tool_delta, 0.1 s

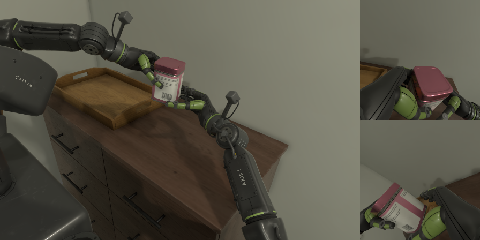R 7 334 668, -93 -8 36, 36 3 93, 96, tips 16 -12 123, 21 106 124, 4 106 125, -12 107 122, -27 101 104. L -32 289 682, 69 65 -31, -37 -4 -93, 67, tips 16 -9 124, 20 -92 126, 3 -92 125, -13 -91 122, -27 -86 109. Camera 1338, 2 53 85, 100 -5 0

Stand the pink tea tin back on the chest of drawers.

R510495463497493501500t500500500i500500500m500500500r500500500l499503498 L501500500500500500485t502461491i500518500m500517499r500505500l500500500
